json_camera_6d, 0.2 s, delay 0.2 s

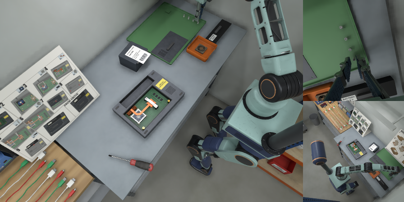R 285 -511 1187, 0 45 89, 66 -67 34, 18. Base. Camera 884, 0 -45 -89
{"arm": {"position": [0.285, -0.511, 1.187], "rotation": [-0.748, -0.591, 0.302, 0.663, -0.667, 0.338], "gripper": 0.018}, "base": [0.000, 0.000, 0.000]}

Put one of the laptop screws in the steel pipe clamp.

{"arm": {"position": [0.285, -0.510, 1.189], "rotation": [-0.749, -0.592, 0.298, 0.663, -0.670, 0.334], "gripper": 0.018}, "base": [0.000, 0.000, 0.000]}
